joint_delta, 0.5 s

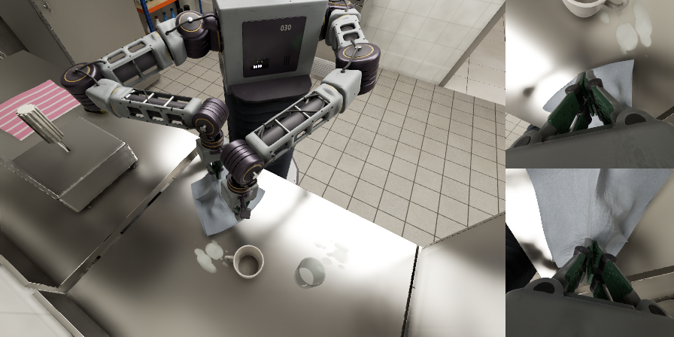R joints 64 71 -68 132 78 -98 43, 418 -278 83, 3 -9 -100, 27 -96 10, 4. L joints 96 -14 -104 55 104 -76 82, 570 -232 84, 3 -9 -100, 26 -96 10, 0. Torso joints 329. Camera 847 -264 705, -55 15 -82, 24 97 2

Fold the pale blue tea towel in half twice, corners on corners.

R500500500500500500500501 L495483488491498483554556
